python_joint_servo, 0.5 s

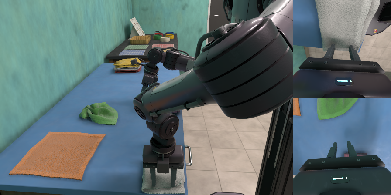R joints -7 -5 8 113 -4 -86 -8, 475 -248 865, 35 2 -94, 5 -100 -1, 32. L joints 68 56 -108 110 -57 -22 51, 351 223 788, 0 -4 -100, -100 -4 0, 46. Torso joints 783. Base. Camera 324 715 1285, 12 -91 -41, -99 -12 -4
right.servo_j([-0.126, -0.094, 0.140, 1.980, -0.067, -1.493, -0.146])
right.gripper.move(0.032)
left.servo_j([1.189, 0.973, -1.882, 1.914, -0.997, -0.383, 0.894])
left.gripper.move(0.046)
torso.move(0.783)
base.move(0.000, 0.000, 0.000)

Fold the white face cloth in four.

left.servo_j([1.186, 0.970, -1.882, 1.907, -0.993, -0.381, 0.890])
left.gripper.move(0.036)
